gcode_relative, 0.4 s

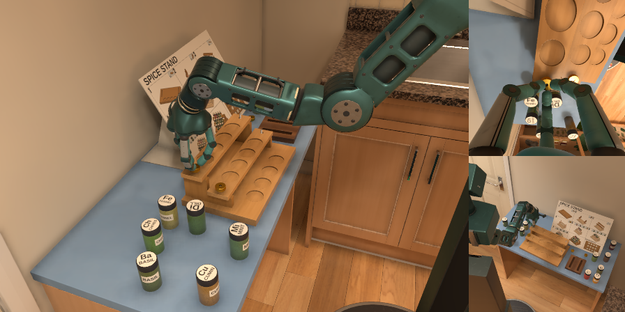R 569 -137 133, -1 0 -100, -75 67 0, 11, tips 0 -12 152, 13 8 153, -12 7 152. Base. Camera 446 626 680, 3 -82 -57, -100 -2 -3

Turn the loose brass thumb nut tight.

G91 G1 X-1.0 Y0.4 Z-9.5 A0.4 B0.3 C-20.7 S11.6
